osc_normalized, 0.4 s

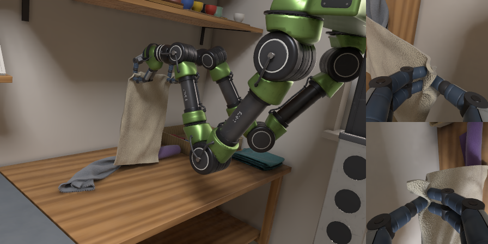R 655 31 385, 71 -1 -71, -71 2 -71, 0, tips 0 -7 142, 12 9 145, -12 8 144. L 656 211 386, 71 -1 -70, 70 12 71, 1, tips 0 10 143, 12 -8 143, -12 -9 144. Base. Camera -292 1019 533, 63 -74 -23, -73 -67 13

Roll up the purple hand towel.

[0.000, -0.014, 0.000, 0.000, 0.000, 0.000, 1.00, 0.000, 0.000, 0.000, 0.000, 0.000, 0.000, 0.000, 0.000, 0.000, 0.000, -0.014, 0.002, 0.000, 0.000, 0.000, 1.00, 0.000, 0.000, 0.000, 0.000, 0.000, 0.000, 0.000, 0.000, 0.000, 0.000, 0.000, 0.000]
